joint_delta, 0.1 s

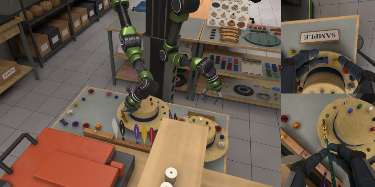R joints -46 53 34 -41 -100 -114, 535 144 212, -29 -34 -89, -84 53 8, 0, tips 0 -6 145, 12 8 147, -12 6 147. L joints 61 -23 133 -20 -75 -150, 191 489 170, 0 0 -100, -3 100 0, 40, tips 0 29 146, 12 -28 146, -12 -28 146. Torso joints 731. Base. Camera 1324 677 1086, -67 -40 -62, -51 86 -1

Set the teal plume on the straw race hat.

R500490520501502482500t500511495i500492496m500491496 L500500500500500500499t500500500i500500500m500500500 B500500500
